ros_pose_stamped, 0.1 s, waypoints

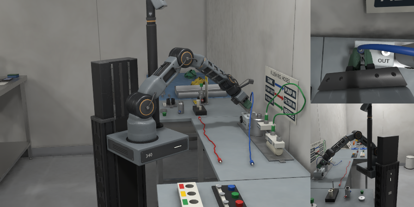R 158 652 123, 28 62 -73, 92 -40 1, 14. Base. Camera 1571 -1023 665, -78 58 -23, 60 80 -4
pose: {position: {x: 0.1583, y: 0.6523, z: 0.1234}, orientation: {x: -0.777, y: -0.512, z: -0.309, w: 0.195}}
gripper: {position: 0.0138}
base: {forward: 0.0000, left: 0.0000, turn_left: 0.000}

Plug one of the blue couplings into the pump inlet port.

pose: {position: {x: 0.1583, y: 0.6519, z: 0.1108}, orientation: {x: -0.777, y: -0.512, z: -0.310, w: 0.195}}
gripper: {position: 0.0002}
base: {forward: 0.0001, left: 0.0000, turn_left: 0.000}
